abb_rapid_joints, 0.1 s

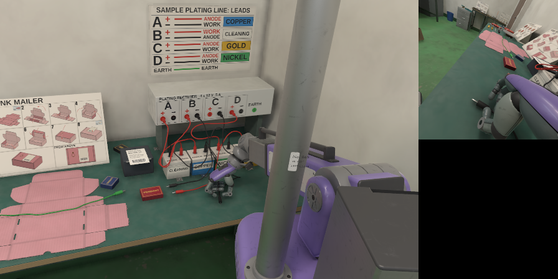R joints -14 70 147 37 -80 -88, 553 238 10, -22 -6 -97, -10 99 -4, 4, tips 17 31 104, 18 64 105, 6 36 87, -8 32 78, -18 32 70. Torso joints 669. Base. Camera -518 303 819, 88 -1 -47, 2 -100 5
MoveAbsJ [-13.7,70.2,146.7,37.0,-80.0,-87.5], vmax, fine, tool0;
g_MoveTo 4.5;
Set_thumb [17.2,30.8,103.6];
Set_index [18.2,64.4,104.9];
Set_middle [6.4,36.2,86.9];
Set_ring [-8.4,31.7,78.2];
Set_little [-18.0,32.0,70.3];
Set_torso [668.8];
Set_base [0.0,0.0,0.0];

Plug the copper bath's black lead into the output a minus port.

MoveAbsJ [-13.4,69.2,144.4,37.3,-78.5,-87.2], vmax, fine, tool0;
g_MoveTo 4.4;
Set_thumb [17.2,30.9,103.3];
Set_index [18.2,64.6,105.0];
Set_middle [5.9,36.7,86.4];
Set_ring [-8.8,30.8,77.2];
Set_little [-17.6,32.4,70.6];
Set_base [-0.1,0.0,0.0];
